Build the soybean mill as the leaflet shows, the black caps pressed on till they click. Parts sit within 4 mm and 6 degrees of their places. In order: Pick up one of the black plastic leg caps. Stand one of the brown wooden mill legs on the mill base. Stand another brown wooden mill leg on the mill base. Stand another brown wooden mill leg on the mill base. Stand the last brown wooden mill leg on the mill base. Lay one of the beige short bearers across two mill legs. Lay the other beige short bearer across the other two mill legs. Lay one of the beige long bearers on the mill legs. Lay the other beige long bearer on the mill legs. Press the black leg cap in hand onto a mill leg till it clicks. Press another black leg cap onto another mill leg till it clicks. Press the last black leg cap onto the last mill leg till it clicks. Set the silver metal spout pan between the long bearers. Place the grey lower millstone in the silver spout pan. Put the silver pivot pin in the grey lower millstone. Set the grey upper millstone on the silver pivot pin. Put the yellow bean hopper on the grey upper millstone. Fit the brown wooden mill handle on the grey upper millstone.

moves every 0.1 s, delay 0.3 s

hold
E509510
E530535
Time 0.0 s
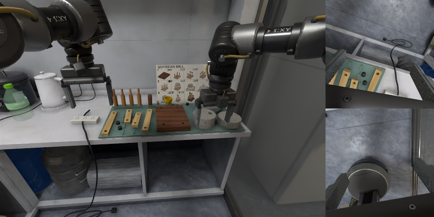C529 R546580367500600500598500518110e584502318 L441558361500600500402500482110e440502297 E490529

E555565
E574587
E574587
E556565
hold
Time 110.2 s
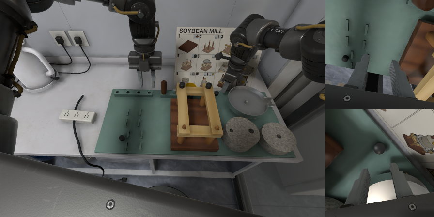C555 R571638378499600500552501585035e578548318 L477610353500598479600500498035e426519340 E512555

L488503498
R500500500
hold
hold
R500501500
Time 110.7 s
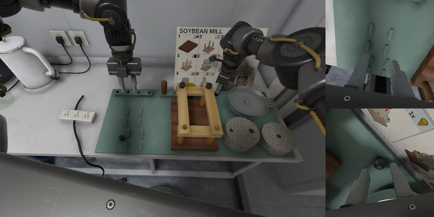C555 R570640379499600500552500585035e575550319 L465612352500598479600500498035e415520339 E512555

R500508500500499499500
R500515501
R500519501
R501517501
R500513499
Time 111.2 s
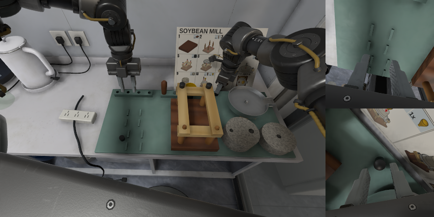C555 R570642379500600500551500586035e574553319 L465612352499598479600500498035e415520339 E512555

R500508500
R500504500
hold
R500500500
R500500500500500500465
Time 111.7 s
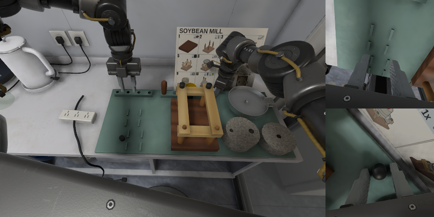C555 R570649380500600500551500586035e571558319 L465612352499598479600500498035e415520339 E512555

hold
hold
hold
hold
hold
hold
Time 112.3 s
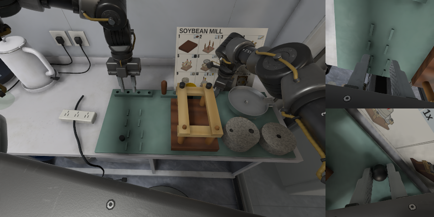C555 R570649380500600500551500586022e571558319 L465612352499598479600500498035e415520339 E512555

hold
R500487499500498500500
R500472498500494500500
R498456494500489500500
R495449486499484500500e525458496
R492447477499480500500e532454492
R489451469499479500500e536453487
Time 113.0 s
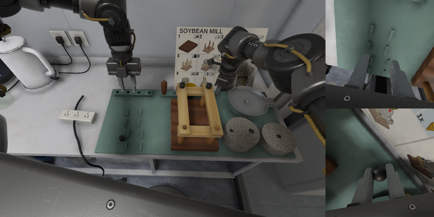C555 R569640379501600500545499589022e576549319 L465613352499598479600500498035e415520339 E512555

R486458460499479500500e536453483
R484465453499481500500e532460482
R483471450499482501500e527466482
R482473449499482501500
R482475448499482500500
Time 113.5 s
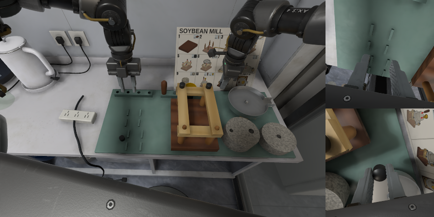C555 R564617363501600501512499599022e593527312 L465613352499598479600500498035e415520339 E512555

R481475447499482500500
R481475447498482500500
R482475448498482500500
R482476447498482500500e503476487
R481481447499481500500e500478489
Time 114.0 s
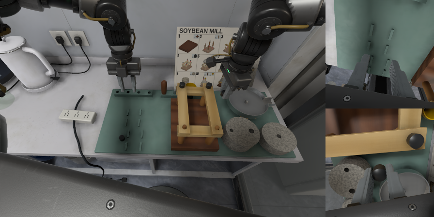C555 R555604337501600501481499598022e602514304 L465612352499598479600500498035e415520339 E512555

R483499451499483500500e497491497
R486518459499486500500e494507507
R491528474498492501500e494516511
R496526489
R499516497
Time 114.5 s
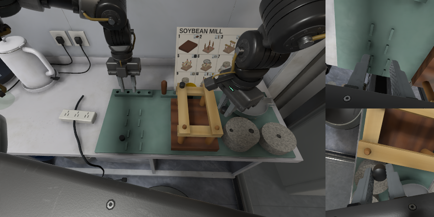C555 R547600314501600501454500589022e602508302 L465612352500598479600500498035e415520339 E512555

R499506499500500500500
hold
hold
hold
R500501500
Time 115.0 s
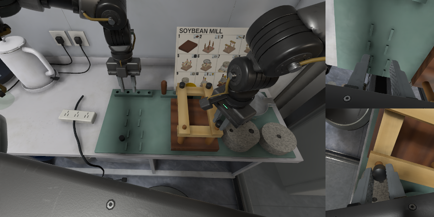C555 R546607311500600500451500587022e601512304 L465612352499598479600500498035e415520339 E512555

R500503499
R500505499
R500506499
R500507500
R500507500
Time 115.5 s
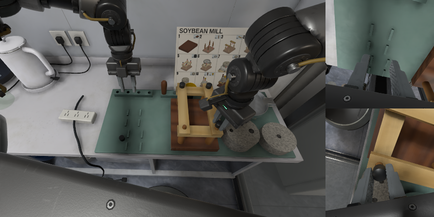C555 R546608310500600500451500587022e601513305 L465612352499598479600500498035e415520339 E512555

R500506500
R500505500
R500506500
R500506500
R500506500
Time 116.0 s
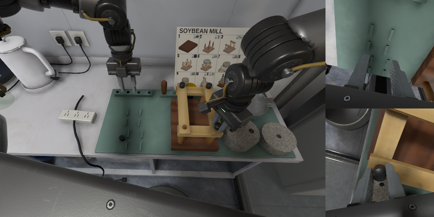C555 R546612310500600500451500587022e600516306 L465612352499598479600500498035e415520339 E512555

R500509500
R500511500
R500500501500500500500
hold
hold
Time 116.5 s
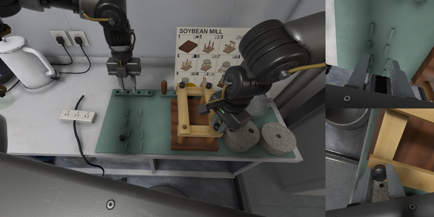C555 R546612311501600500451500587022e600517307 L465612352500598479600500498035e415520339 E512555

hold
R500501499
hold
hold
R500500500
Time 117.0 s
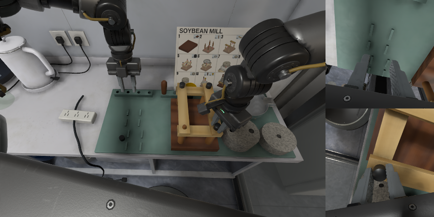C555 R546612311501600500451500587022e600516307 L465612352499598479600500498035e415520339 E512555

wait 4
R500500500500500500513
hold
hold
hold
R500494500 L499503495498496499500
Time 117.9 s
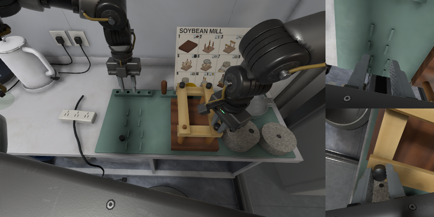C555 R546612310501600500451500587035e600516306 L465612352499598479600500498035e415520339 E512555

R500483499 L497508487496490498500
R508476505 L494514477492482496500
R521477515 L492520467489475494500
R533486524 L491524461487470492500
R541499529 L491526460486468492500
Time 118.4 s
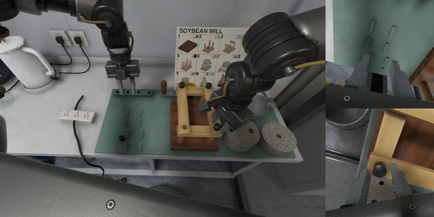C555 R546607311501600500451500587035e601513304 L464615347505597474599498511035e409524338 E512555

R545507531 L492525461486468492500
R546510533e523509489 L492525460486468492500e446537470
R546509533500500500500 L491525461486468492500e448533466
R545509532 L492523464486469492500e453532462
R545509532 L493522471489475493500
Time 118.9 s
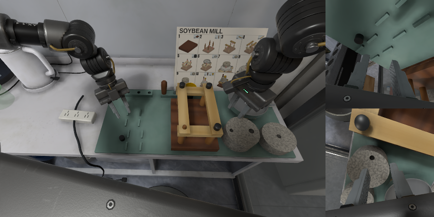C555 R566606325500600500451500587035e615514297 L460628327534586464579494561035e383543329 E512555

R546510533 L496519482493484496500
R545510532 L498514492497493498500
R545510532
R538508527
R527506520
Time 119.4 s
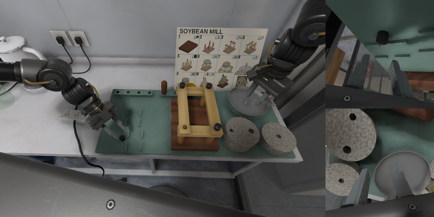C555 R588610341500600499451501587035e622519295 L458638316555577467552500585035e369555316 E512555

R515504512
R507502506
R502500502
hold
hold
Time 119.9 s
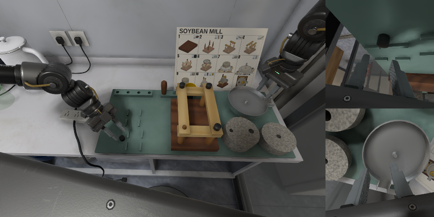C555 R600613350500600499451501587035e621523296 L457638315555577467552500586035e368556316 E512555

hold
L500508499
L500517499
L500521499
L500519500
L500514500
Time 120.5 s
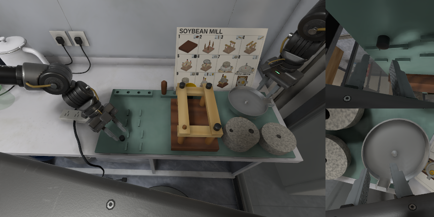C555 R600613350500600500451500587035e621523296 L457642315555577467552500585035e369557316 E512555

L500508500
L500504500
hold
hold
L500500500500500500465
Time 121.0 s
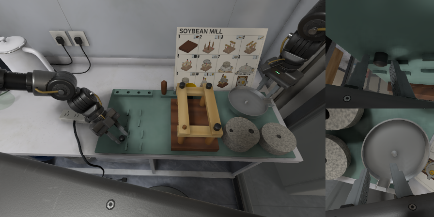C555 R600613350500600500451500587035e621523296 L458648315555577467552500585035e370561317 E512555

hold
hold
hold
hold
hold
hold
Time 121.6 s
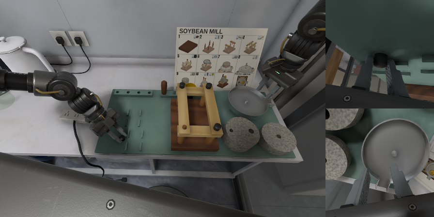C555 R600613350500600500451500587035e621523296 L458648315555577467552500585022e370561317 E512555

hold
L500488499500501500500
L503476499500503500500
L514466498500506500500e507482509
L527464497500509500500e520481521
L538465496500510500500e531481530
L543468496499511500500e538485532
L545470495499510500500e541486532
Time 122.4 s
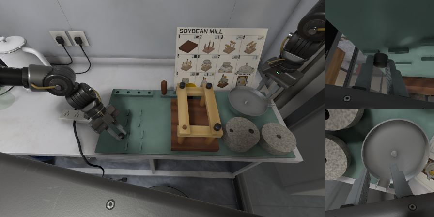C555 R601613350500600500451500587035e621523296 L461638315553577464556500583022e373555321 E512555

L545470495500510500500e544484529
L544471495500510500500
L545470496500510500500
L545470496500510499500
L545470496500510499500
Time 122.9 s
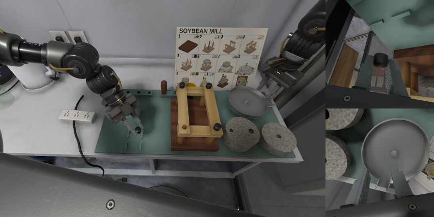C555 R600613350500600500451500587035e621522296 L482622313546577455570500571022e394546335 E512555

L545471495500510500500
L545472496500510500500e554478510
L545476496500510499500
L541484496500510499500
L528499497
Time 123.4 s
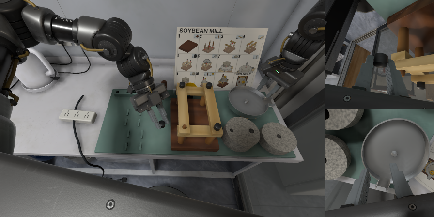C555 R600613350500600500451500587035e621522296 L505607311537577448582500558022e420537343 E512555

L514510499
L503511500500500500500
hold
L499501500
hold
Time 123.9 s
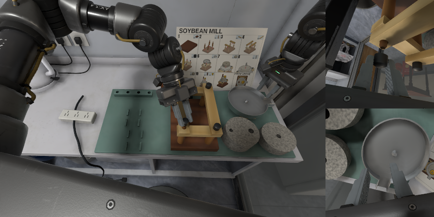C555 R600613350500600500451500587035e621522296 L519605310531577444587500549022e434536345 E512555

hold
L500501500
L500504500
L500506499
L500506499
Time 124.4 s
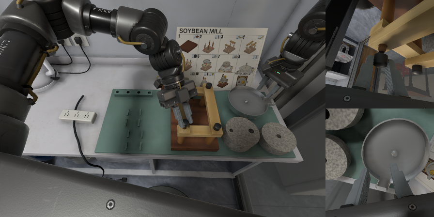C555 R600613350500600500451500587035e621522296 L519606310531577444587500549022e434536345 E512555

L500506499
L500506500
L500506500
L500506500
L500506500
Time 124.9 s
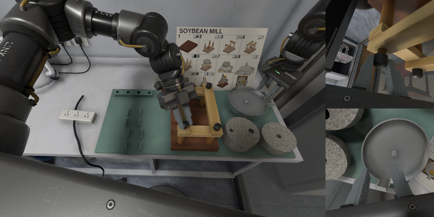C555 R600613350500600500451500587035e621522296 L519609309531577444587500549022e435538345 E512555

L500506500
L499507500
L499510500
L499512500
L500500501500500500500
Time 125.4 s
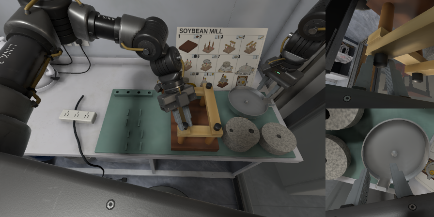C555 R600613350500600500451500587035e621522297 L519611310531576444587500548022e435540346 E512555

hold
hold
hold
L500501499501500500500
hold
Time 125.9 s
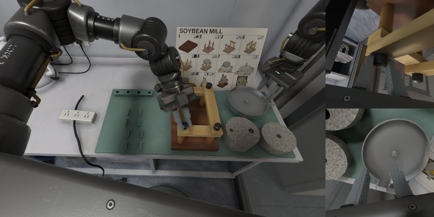C555 R600613350500600500451500587035e621522296 L519611310531576443588500548022e435540345 E512555

L500501500500500500513
hold
hold
hold
R499500500500500500497 L500499500
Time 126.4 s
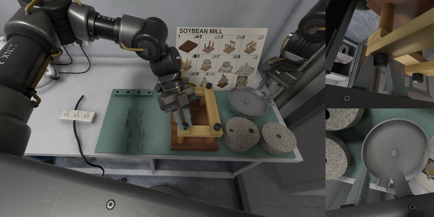C555 R600613350500600500451500587035e621522296 L519611310531576443588500548022e435540346 E512555

R494505507500495500500 L500490499
R486512516500490500490 L499480500
R477520527500483500500 L488474501
R469526535500478500494 L474474501500500500500
R465528539500475500500 L460486502
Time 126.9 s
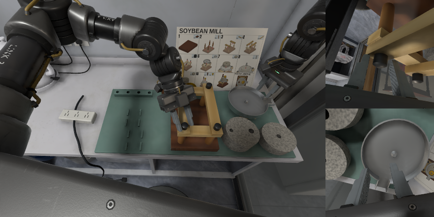C555 R598615353500600500446500584025e618524299 L519607310531576444587500548035e434538345 E512555

R465528538501476500500e450530530 L451501502e455496493
R474526529501481500500 L448510502
R484523519501488500500 L448512501
R494515509501494500500 L448512501
R498506503 L448512501
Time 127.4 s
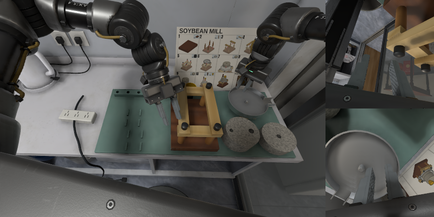C555 R584627369500600499420500561019e596536313 L503602310532577444587499549035e416534342 E512555

L449511501
L451511501e461500481
L461509501
L473507501
L486504501
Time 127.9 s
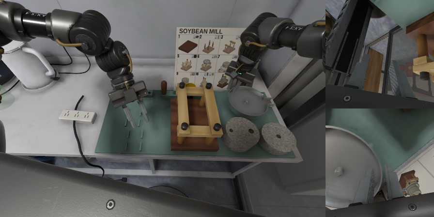C555 R581632372500600500416500554019e592539315 L477608311532576444587499549035e393537334 E512555

hold
hold
hold
R500508501
R500516501
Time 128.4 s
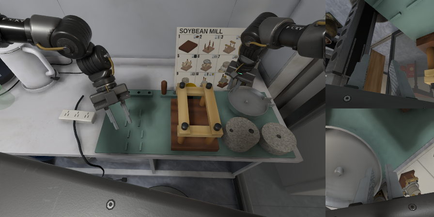C555 R581632372500600500416500554019e592539315 L467611311532576444587500549035e387537331 E512555

R500521501 L500500500
R500519501
R500515500
R500509499500500500500
R500504500
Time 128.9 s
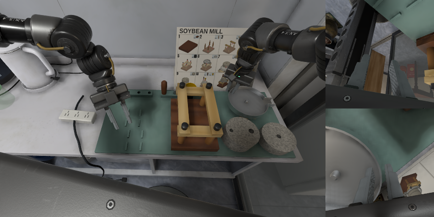C555 R581638373500600500416500554019e591545316 L467611311531576444587500548035e387537331 E512555

R500501500
hold
R500500500500500500481
hold
hold
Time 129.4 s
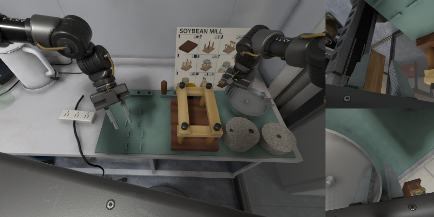C555 R581642373500600500416500554019e590546316 L467611311531576444587500548035e387537331 E512555

hold
hold
hold
R500486500
R499471499
R496453497
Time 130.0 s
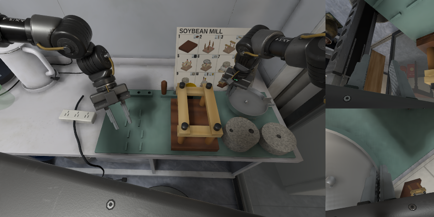C555 R581642373500600500416500554004e590547316 L467611311531576444587500548035e387537331 E512555

R488444493
R478441491499499498500
R470446488
R462455485498499498500
R456462482
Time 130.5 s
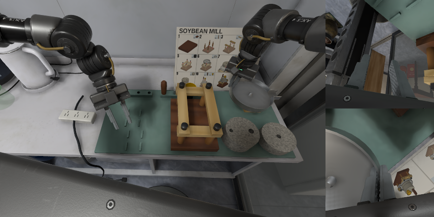C555 R576621371499600501416499554004e593532313 L467611311531576444587500548035e387537331 E512555

R451468480
R448471478499499499500e476473497
R447472478e471473497
R447473478499499498500e466471496
R447473478e463474496
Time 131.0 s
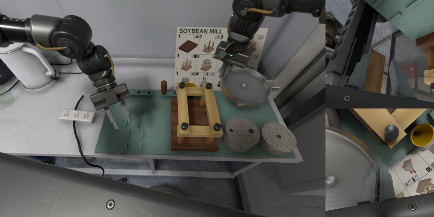C555 R555603363500600500415500553004e586518311 L467611311531576444587500548035e387537330 E512555

R448474478499499498500e462478496
R447478478e460481495
R448486479499499499500e459483494
R454506481
R465526484499499498500
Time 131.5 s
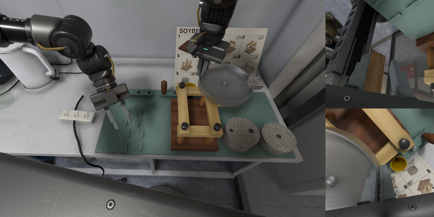C555 R529591352501600499415501552004e571506309 L467611311531576444587500548035e387537331 E512555

R480534490
R492528496
R499515499
R501504499499500499500
R501498498
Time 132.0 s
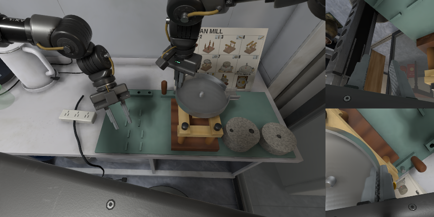C555 R514601346501600499414502551004e561511311 L467611311531576444587500548035e387537330 E512555

R501498498499500498500
R500498499
R500498500499500498500
hold
R501498499499500498500
